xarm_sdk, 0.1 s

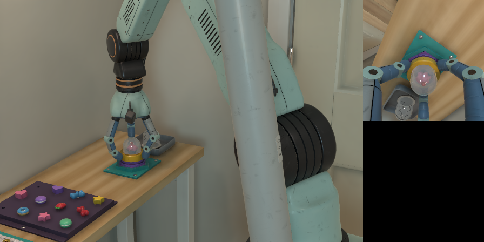R 404 -242 40, 0 0 -100, 100 5 0, 51, tips 0 -33 146, 29 17 146, -29 17 146. Base. Camera -307 842 581, 44 -83 -34, -88 -47 -1
arm.set_servo_cartesian([404.1, -241.8, 40.2, -179.9, 0.0, 92.9])
arm.set_gripper_position(306)
arm.move_thumb(0.0, -33.3, 145.9)
arm.move_index(29.3, 16.7, 145.7)
arm.move_middle(-29.2, 17.0, 146.2)
base.move(0.0, 0.0, 0.0)

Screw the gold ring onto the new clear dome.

arm.set_servo_cartesian([404.1, -241.9, 39.5, -179.9, 0.0, 63.4])
arm.set_gripper_position(220)
arm.move_thumb(0.0, -17.9, 140.9)
arm.move_index(6.3, 5.8, 136.6)
arm.move_middle(-6.2, 5.0, 137.2)
base.move(-0.1, 0.0, 0.0)
